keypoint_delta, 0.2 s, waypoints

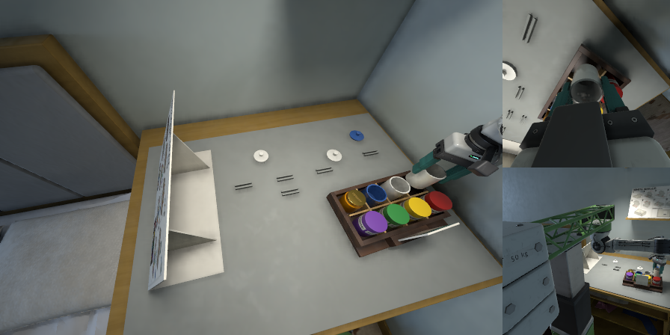R 510 413 240, -1 100 0, 87 1 -49, 55. Base. Head -12 58. Camera 536, 0 85 53, 100 0 0

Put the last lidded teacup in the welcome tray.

R499514499511501494489501506 B500500500 E497500
